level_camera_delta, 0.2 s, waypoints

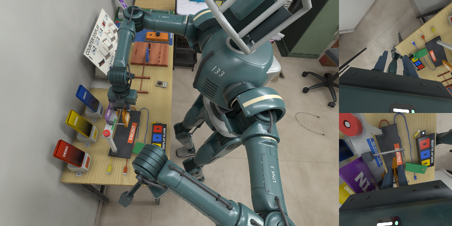R -154 724 479, 0 100 -1, 99 0 -11, 13. L -14 612 131, 2 100 -1, -58 2 82, 42. Base. Camera 906, 5 84 54, 100 -6 0

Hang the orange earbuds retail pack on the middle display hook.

R500499500500500499512 L500499501 B500500500
